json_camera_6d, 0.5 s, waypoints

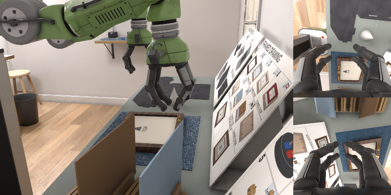R 59 11 635, 12 94 31, -93 0 38, 14, tips 19 -15 146, 18 15 147, -18 14 146, -18 -15 147. L -20 -108 1038, 4 94 33, 98 2 -19, 54, tips 18 35 146, 18 -35 147, -18 -35 146, -18 35 146. Base. Camera 383, -4 -94 -33
{"right": {"position": [0.059, 0.011, 0.635], "rotation": [-0.357, 0.329, -0.874, -0.926, -0.002, 0.378], "gripper": 0.014, "thumb": [0.019, -0.015, 0.146], "index": [0.018, 0.015, 0.147], "middle": [-0.018, 0.014, 0.146], "ring": [-0.018, -0.015, 0.147]}, "left": {"position": [-0.020, -0.108, 1.038], "rotation": [0.182, -0.328, 0.927, 0.982, 0.018, -0.186], "gripper": 0.054, "thumb": [0.018, 0.035, 0.146], "index": [0.018, -0.035, 0.147], "middle": [-0.018, -0.035, 0.146], "ring": [-0.018, 0.035, 0.146]}, "base": [0.000, 0.000, 0.000]}

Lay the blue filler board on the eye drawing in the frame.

{"right": {"position": [0.063, 0.022, 0.517], "rotation": [-0.405, 0.310, -0.860, -0.914, -0.133, 0.382], "gripper": 0.014, "thumb": [0.019, -0.015, 0.147], "index": [0.018, 0.015, 0.147], "middle": [-0.018, 0.015, 0.146], "ring": [-0.018, -0.015, 0.147]}, "left": {"position": [-0.021, -0.108, 1.037], "rotation": [0.182, -0.328, 0.927, 0.982, 0.018, -0.186], "gripper": 0.054, "thumb": [0.019, 0.036, 0.147], "index": [0.018, -0.035, 0.146], "middle": [-0.018, -0.035, 0.146], "ring": [-0.018, 0.035, 0.146]}, "base": [0.000, 0.000, 0.000]}
